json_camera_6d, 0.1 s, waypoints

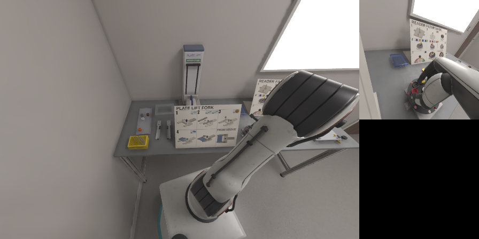R 508 58 849, -13 37 92, 76 -55 33, 20, tips 22 37 176, 21 97 178, 9 60 104, -14 57 94, -31 57 83. Base. Camera 767, 0 -65 -76
{"arm": {"position": [0.508, 0.058, 0.849], "rotation": [-0.630, -0.747, 0.211, 0.765, -0.551, 0.334], "gripper": 0.020, "thumb": [0.022, 0.037, 0.176], "index": [0.021, 0.097, 0.178], "middle": [0.009, 0.060, 0.104], "ring": [-0.014, 0.057, 0.094], "little": [-0.031, 0.057, 0.083]}, "base": [0.000, 0.000, 0.000]}

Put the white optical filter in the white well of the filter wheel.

{"arm": {"position": [0.507, 0.040, 0.824], "rotation": [-0.631, -0.747, 0.210, 0.764, -0.551, 0.336], "gripper": 0.020, "thumb": [0.022, 0.037, 0.176], "index": [0.021, 0.096, 0.178], "middle": [0.009, 0.061, 0.106], "ring": [-0.014, 0.057, 0.094], "little": [-0.030, 0.056, 0.084]}, "base": [0.000, 0.000, 0.000]}
